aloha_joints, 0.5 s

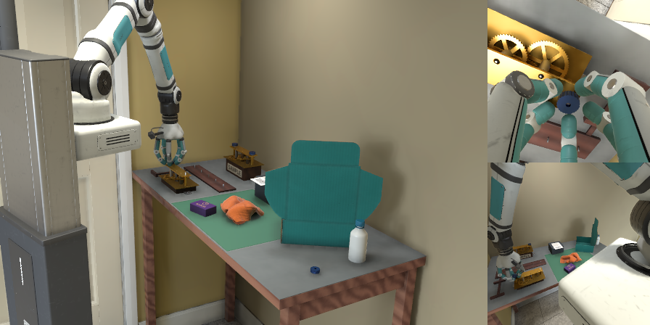R joints -27 47 102 0 31 -18, 528 239 81, 0 0 -100, 71 70 0, 32, tips 0 -24 147, 23 -8 146, 14 19 147, -14 19 146, -23 -8 146. Torso joints 803. Camera -653 -1302 663, 69 67 -29, 70 -71 2
[-0.470, 0.823, 1.786, -0.003, 0.534, -0.309, 0.20, 0.000, -0.024, 0.147, 0.023, -0.008, 0.146, 0.014, 0.019, 0.147, -0.014, 0.019, 0.146, -0.023, -0.008, 0.146, 0.803]

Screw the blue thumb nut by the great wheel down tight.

[-0.470, 0.823, 1.787, -0.001, 0.531, -0.241, 0.04, 0.000, -0.018, 0.146, 0.014, -0.005, 0.147, 0.008, 0.011, 0.147, -0.009, 0.012, 0.146, -0.015, -0.005, 0.146, 0.803]
